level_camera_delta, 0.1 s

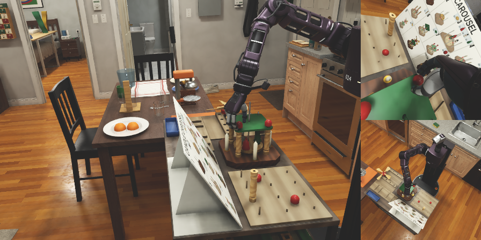R 193 452 961, 21 96 16, -79 26 -56, 34, tips 13 16 105, 20 63 106, 5 62 105, -8 34 55, -18 33 50. Base. Camera 617, -2 40 91, 100 5 0

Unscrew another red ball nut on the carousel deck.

R499500500499553500501t500500500m500500500r500501500l500500500 B500500500
